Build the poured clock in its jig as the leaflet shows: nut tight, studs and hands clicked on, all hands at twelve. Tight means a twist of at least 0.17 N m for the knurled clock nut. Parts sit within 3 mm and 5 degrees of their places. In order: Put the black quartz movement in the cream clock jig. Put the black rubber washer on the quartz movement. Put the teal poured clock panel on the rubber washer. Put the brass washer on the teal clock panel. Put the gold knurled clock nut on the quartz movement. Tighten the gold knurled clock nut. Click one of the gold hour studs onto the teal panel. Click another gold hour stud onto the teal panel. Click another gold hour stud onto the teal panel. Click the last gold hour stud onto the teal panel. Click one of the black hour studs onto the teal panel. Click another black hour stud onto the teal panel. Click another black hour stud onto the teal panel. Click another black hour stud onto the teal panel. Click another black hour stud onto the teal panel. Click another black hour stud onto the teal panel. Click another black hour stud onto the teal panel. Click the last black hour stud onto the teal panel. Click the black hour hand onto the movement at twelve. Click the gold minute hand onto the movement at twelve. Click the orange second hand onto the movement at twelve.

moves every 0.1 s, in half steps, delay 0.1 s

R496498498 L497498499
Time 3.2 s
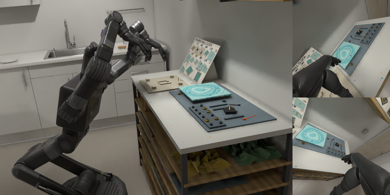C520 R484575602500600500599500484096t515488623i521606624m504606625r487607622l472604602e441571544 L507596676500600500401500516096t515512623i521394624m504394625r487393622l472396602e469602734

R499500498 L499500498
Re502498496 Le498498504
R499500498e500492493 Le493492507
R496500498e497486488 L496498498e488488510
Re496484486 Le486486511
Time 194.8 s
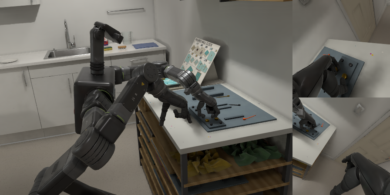C520 R520610483500600501600500509065t515491624i515599626m507544574r490540566l479539560e455598424 L566648563500600500404500528014t517473607i517433608m506456574r490460566l479461560e512604644

hold
L498498501
L497498502
L495498503
hold
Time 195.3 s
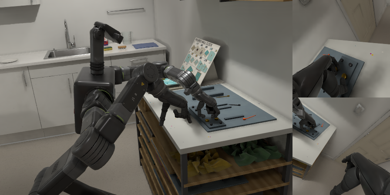C520 R520610483500600501600500509065t515491624i515599626m507544574r490540566l479539560e455598424 L566648563500600500404500528014t517473607i517433608m506456574r490460566l479461560e511604644

hold
hold
L498510504
L496524505
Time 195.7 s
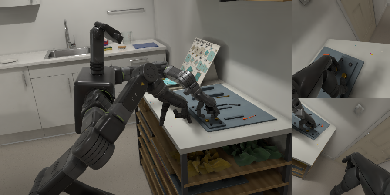C520 R520610483500600501600500509065t515491624i515599626m507544574r490540566l479539560e455598424 L566648564500600500404500528014t517473607i517433608m506456574r490460566l479461560e511604645

L496524505
L497516502
hold
L498500501
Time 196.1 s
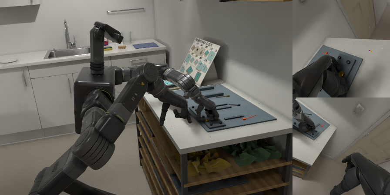C520 R520610483500600501600500509065t515491624i515599626m507544574r490540566l479539560e455598424 L565653564500600500404500529014t517473607i517433608m506456574r490460566l479461560e511606645

hold
hold
Lt500495500i500505500
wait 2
Li500505500
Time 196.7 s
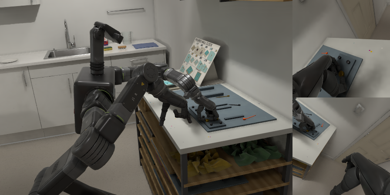C520 R520610483500600501600500509065t515491624i515599626m507544574r490540566l479539560e455598424 L565653564500600500404500528008t517469607i518437608m506456574r490460566l479461560e511607645

Lt500503500i501505500
Li500501500
Lt500499498i500502498m500500499l500500499
Lt501494497i501504497m500500497r500500497l500500498
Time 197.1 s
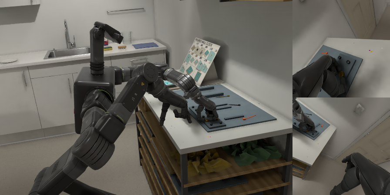C520 R520610483500600501600500509065t515491624i515599626m507544574r490540566l479539560e455598424 L565653564500600500404500528009t517472607i518439608m506456574r490460566l479461560e511607645

Lt501492497i501506497l501500497
Lm500500497r500500497
Lt500493498i501508497m500500497r500500497l501499497
Lm500500497r500500497
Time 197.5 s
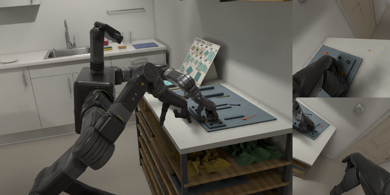C520 R520610483500600501600500509065t515491624i515599626m507544574r490540566l479539560e455598424 L565653564500600500404500529006t518469606i518439607m506456571r490460563l479461557e511607645

Lm500500497r500500497l500500498
Lm500500497r500500497l500500498
hold
L498494501m500500497r500499497l500499498
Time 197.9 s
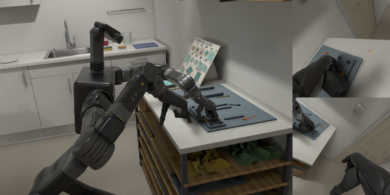C520 R520610483500600501600500509065t515491624i515599626m507544574r490540566l479539560e455598424 L565653564500600500404500529005t518468606i518439608m506456567r491460559l479461554e511607645

L498490501
L498486501
L498482501m500499498r499499499l500499499
L498482501
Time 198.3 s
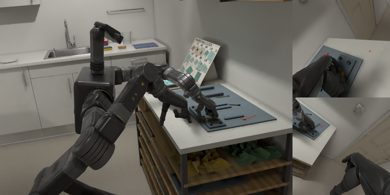C520 R520610483500600501600500509065t515491624i515599626m507544574r490540566l479539560e455598424 L565651564500600500404500528005t517468606i518439608m506456564r491459557l479460552e511606645

L498480501
L498480501r500498499l500499499
L498482501
hold
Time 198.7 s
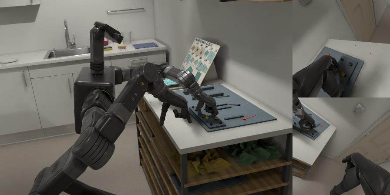C520 R520610483500600501600500509065t515491624i515599626m507544574r490540566l479539560e455598424 L565648564500600500404500529006t517468606i518439608m506455563r490458556l478458551e511604645

hold
hold
L496482512
L495464525500498500500
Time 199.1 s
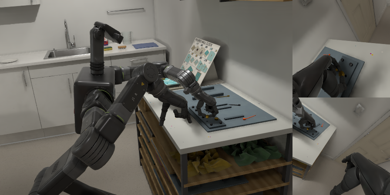C520 R520610483500600501600500509065t515491624i515599626m507544574r490540566l479539560e455598424 L565647564500600500404500529006t517468606i518439608m506455563r490457556l478458551e511604645

L491450549500494500500e485470536
L488448570500490500500e478468550
L486460592500488500500e467480567
L485478605500488500500e458494575
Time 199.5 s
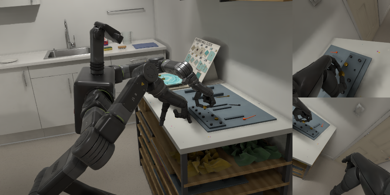C520 R520610483500600501600500509065t515491624i515599626m507544574r490540566l479539560e455598424 L564637575501600500403501524006t517468606i518439608m506455563r490457556l478458551e508599652

L484490611500486500500e450500578
L485496610500486500500e445502574
L485498610499486503500e442502569
L483498609501486502500e440500563
